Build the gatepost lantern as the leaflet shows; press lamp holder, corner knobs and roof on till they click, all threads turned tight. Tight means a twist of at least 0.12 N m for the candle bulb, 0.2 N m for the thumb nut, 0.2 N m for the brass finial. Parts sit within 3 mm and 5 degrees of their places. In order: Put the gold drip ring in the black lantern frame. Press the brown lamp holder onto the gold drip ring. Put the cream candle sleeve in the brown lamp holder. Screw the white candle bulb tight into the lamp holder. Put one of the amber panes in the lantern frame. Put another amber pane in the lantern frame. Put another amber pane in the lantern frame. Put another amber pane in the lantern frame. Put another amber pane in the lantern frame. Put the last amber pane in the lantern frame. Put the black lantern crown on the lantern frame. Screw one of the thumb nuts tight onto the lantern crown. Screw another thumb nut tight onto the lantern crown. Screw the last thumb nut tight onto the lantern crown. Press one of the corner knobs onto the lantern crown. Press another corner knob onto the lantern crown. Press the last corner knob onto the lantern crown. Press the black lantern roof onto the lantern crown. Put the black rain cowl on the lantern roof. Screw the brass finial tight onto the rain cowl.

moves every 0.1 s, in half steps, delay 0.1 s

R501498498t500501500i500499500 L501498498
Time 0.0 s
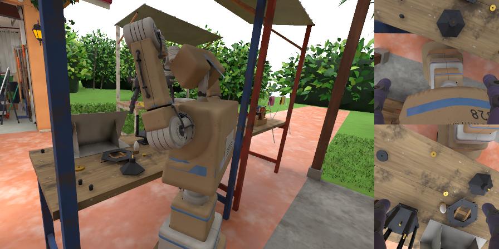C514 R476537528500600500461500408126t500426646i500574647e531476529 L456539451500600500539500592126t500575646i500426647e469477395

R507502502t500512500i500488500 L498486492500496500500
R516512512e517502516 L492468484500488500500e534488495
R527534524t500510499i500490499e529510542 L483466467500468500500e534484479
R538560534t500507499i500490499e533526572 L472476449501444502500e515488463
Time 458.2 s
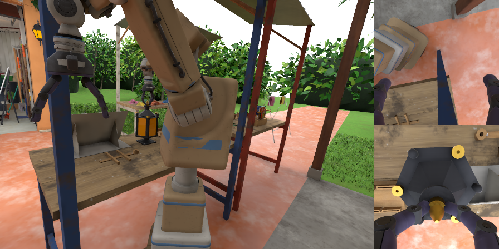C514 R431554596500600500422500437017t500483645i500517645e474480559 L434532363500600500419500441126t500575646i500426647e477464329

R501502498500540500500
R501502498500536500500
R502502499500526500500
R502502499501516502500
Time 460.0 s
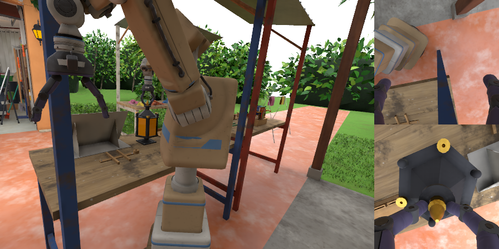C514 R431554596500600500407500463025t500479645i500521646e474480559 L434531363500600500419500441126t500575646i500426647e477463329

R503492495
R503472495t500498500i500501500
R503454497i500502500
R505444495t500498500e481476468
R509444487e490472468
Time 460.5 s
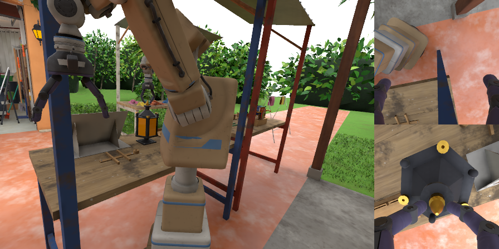C514 R431549596500600500407500463028t500478645i500522646e473478557 L434531363500600500419500441126t500575646i500426647e477463329

R525450471t500499501e521460476
R541456452e555454488
R555458434e579450488
R561460426e585454484
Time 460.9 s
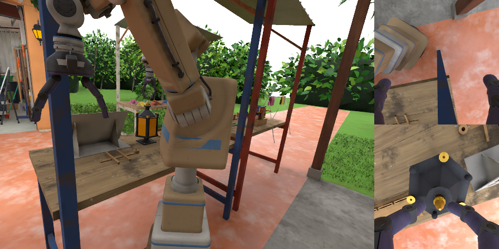C514 R435539590500600501407500463030t500476646i500523646e479469552 L434531363500600500419500441126t500575646i500426647e477463329

R559466427
R553472435
R544478445e551482483
R536486456e538482478
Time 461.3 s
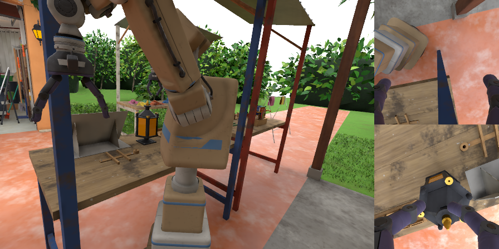C514 R447532576499600501407500463030t500476646i500523646e498462550 L434531363500600500419500441126t500575646i500426647e477463329

R525498469
R517502479
R510502489
hold
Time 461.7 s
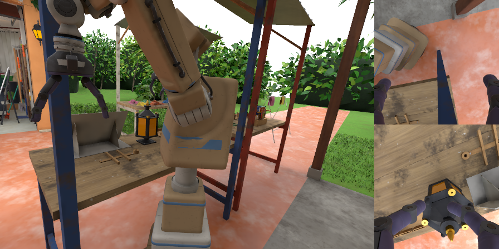C514 R453531569500600501407500463030t500476646i500523646e506460548 L434532363500600500419500441126t500575646i500426647e477463329

R501498498
hold
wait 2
R504498499
hold
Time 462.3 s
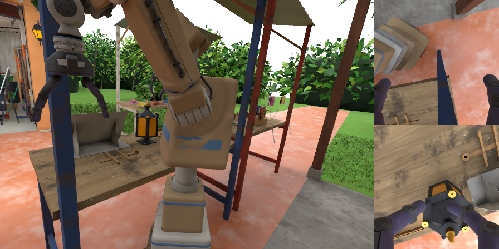C514 R453531569500600500407500463030t500476646i500523646e506460548 L434531363500600500419500441126t500575646i500426647e477463329

hold
hold
hold
hold
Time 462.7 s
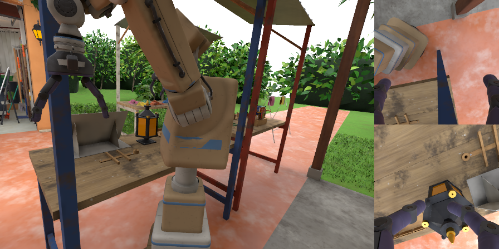C514 R453532569500600500407500463030t500476646i500523646e506460548 L434531363500600500419500441126t500575646i500426647e477463329

hold
hold
hold
hold
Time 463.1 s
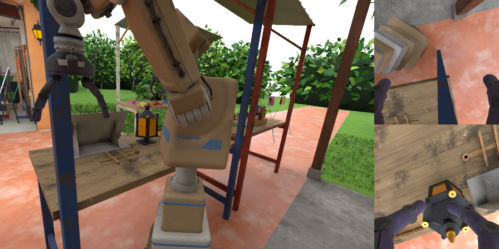C514 R453532569500600500407500463030t500476646i500523646e506460548 L434531363500600500419500441126t500575646i500426647e477463329

done
